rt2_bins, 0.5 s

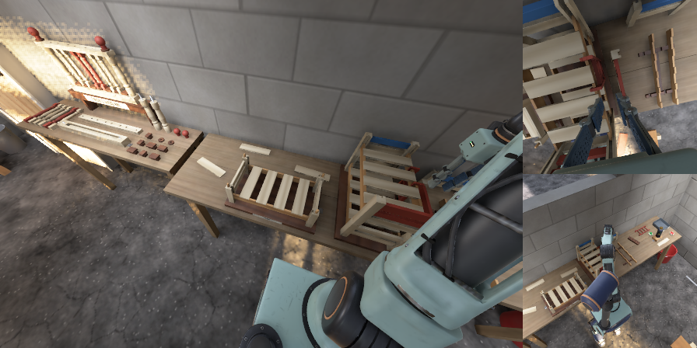R 475 -261 263, 0 1 -100, 4 -100 -1, 30. Base. Camera -10 161 714, 57 21 -80, 35 -94 0

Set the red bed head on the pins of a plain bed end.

0 132 101 121 128 128 128 199 128 128 128
